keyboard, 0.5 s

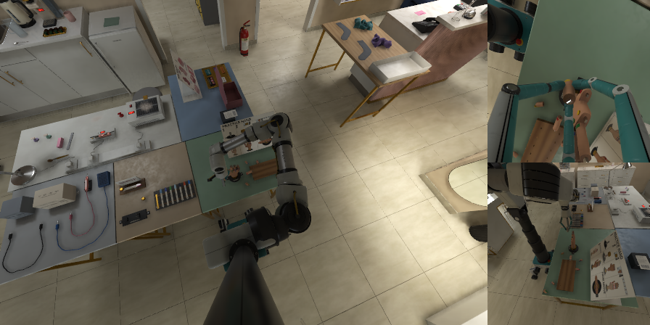R -137 1063 334, -1 100 1, -20 -2 98, 12, tips 0 -13 198, 11 6 199, -10 6 199. Base. Camera 1235, 0 92 40, 100 0 0

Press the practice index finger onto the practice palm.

> d30 r28 w53 i1 q24 x12 index -1 0 0
